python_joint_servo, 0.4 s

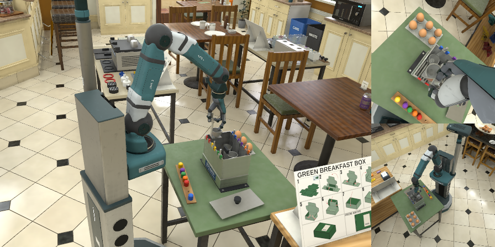R joints 3 9 120 51 18, 424 3 282, -55 22 -80, 74 -30 -60, 26, tips 19 57 114, 23 78 96, 4 120 123. Torso joints 677. Base. Camera -440 -996 1033, 51 69 -51, 82 -57 5
arm.servo_j([0.060, 0.153, 2.097, 0.885, 0.323])
arm.gripper.move(0.026)
arm.move_thumb(0.019, 0.057, 0.114)
arm.move_index(0.023, 0.078, 0.096)
arm.move_middle(0.004, 0.120, 0.123)
torso.move(0.677)
base.move(0.000, 0.000, 0.000)

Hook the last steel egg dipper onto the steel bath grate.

arm.servo_j([0.055, 0.211, 2.188, 0.701, 0.308])
arm.gripper.move(0.012)
arm.move_thumb(0.020, 0.063, 0.111)
arm.move_index(0.023, 0.076, 0.096)
